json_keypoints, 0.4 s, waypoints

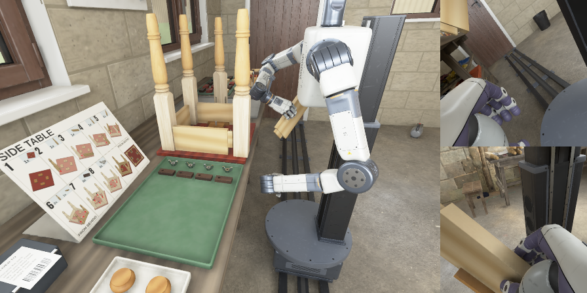R 138 -222 842, -46 -53 -71, -79 61 6, 15, tips 15 31 124, 21 61 126, 4 60 125, -13 59 121, -28 57 109. L 167 90 559, -12 -31 -94, 15 93 -33, 34, tips 15 -22 124, 21 -72 126, 4 -71 125, -13 -72 122, -27 -74 109. Base. Camera 218 1009 1284, 22 -85 -47, -97 -23 -3
{"right": {"points": [193.4, -158.9, 926.7, 151.2, -233.1, 840.6, 123.9, -211.8, 842.6], "thumb": [14.7, 31.1, 124.0], "index": [20.7, 61.1, 125.5], "middle": [4.2, 60.4, 125.1], "ring": [-12.6, 58.6, 121.3], "little": [-27.8, 57.0, 108.7]}, "left": {"points": [181.8, 127.4, 672.0, 171.5, 115.3, 550.0, 163.4, 64.8, 567.7], "thumb": [14.8, -22.3, 124.3], "index": [21.1, -71.6, 125.6], "middle": [3.7, -71.1, 125.0], "ring": [-12.6, -71.6, 122.0], "little": [-27.2, -74.0, 109.4]}, "base": [0.0, 0.0, 0.000]}

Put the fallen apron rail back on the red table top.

{"right": {"points": [223.5, -127.1, 973.9, 196.7, -187.7, 873.4, 178.4, -179.8, 875.5], "thumb": [14.8, 53.4, 116.0], "index": [20.3, 47.1, 120.5], "middle": [4.1, 55.9, 123.3], "ring": [-12.3, 56.1, 120.4], "little": [-28.3, 56.7, 108.6]}, "left": {"points": [181.7, 127.7, 672.2, 171.4, 115.7, 550.1, 163.2, 64.8, 568.0], "thumb": [14.8, -21.7, 124.3], "index": [21.2, -71.9, 125.6], "middle": [3.7, -71.2, 125.0], "ring": [-12.5, -71.1, 122.1], "little": [-27.3, -73.4, 109.4]}, "base": [0.0, 0.1, 0.000]}
